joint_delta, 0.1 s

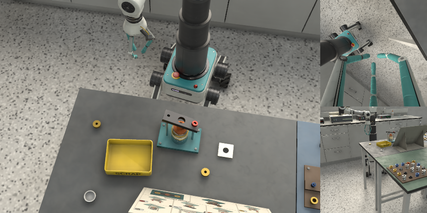R joints 55 52 -100 136 49 -82 151, 318 -149 843, -3 -1 -100, 48 -88 -1, 26, tips 0 -20 200, 17 10 200, -17 9 199. Torso joints 477. Base. Camera 1163 254 2065, -46 -17 -87, -33 94 -1

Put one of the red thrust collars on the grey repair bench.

R459421465439455509542501t500500499i500500500m500500500 B500500500
